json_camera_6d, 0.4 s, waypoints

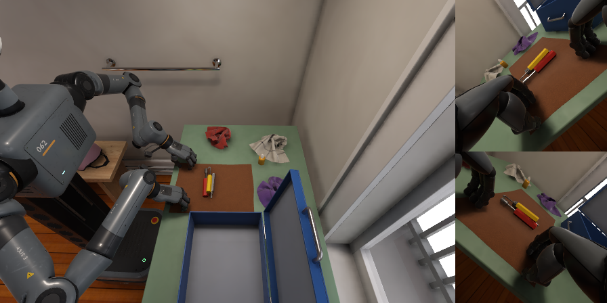R -204 206 895, 2 65 76, 100 -6 3, 29, tips 16 24 124, 26 69 125, 6 70 124, -15 71 121. L -196 66 1013, 3 65 76, -99 -9 11, 30, tips 17 -23 124, 26 -70 125, 6 -70 124, -15 -70 121. Base. Camera 825, -2 -65 -76
{"right": {"position": [-0.204, 0.206, 0.895], "rotation": [-0.066, -0.754, 0.653, 0.998, -0.062, 0.029], "gripper": 0.029, "thumb": [0.016, 0.024, 0.124], "index": [0.026, 0.069, 0.125], "middle": [0.006, 0.070, 0.124], "ring": [-0.015, 0.071, 0.121]}, "left": {"position": [-0.196, 0.066, 1.013], "rotation": [-0.138, 0.754, -0.642, -0.990, -0.086, 0.112], "gripper": 0.030, "thumb": [0.017, -0.023, 0.124], "index": [0.026, -0.070, 0.125], "middle": [0.006, -0.070, 0.124], "ring": [-0.015, -0.070, 0.121]}, "base": [0.000, 0.000, 0.000]}

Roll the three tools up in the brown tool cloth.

{"right": {"position": [-0.204, 0.208, 0.897], "rotation": [-0.066, -0.754, 0.654, 0.998, -0.060, 0.031], "gripper": 0.031, "thumb": [0.017, 0.024, 0.124], "index": [0.025, 0.070, 0.125], "middle": [0.006, 0.069, 0.124], "ring": [-0.015, 0.071, 0.121]}, "left": {"position": [-0.195, 0.070, 1.017], "rotation": [-0.138, 0.754, -0.642, -0.990, -0.086, 0.111], "gripper": 0.029, "thumb": [0.017, -0.023, 0.124], "index": [0.025, -0.070, 0.125], "middle": [0.006, -0.070, 0.125], "ring": [-0.015, -0.071, 0.121]}, "base": [0.000, 0.000, 0.000]}
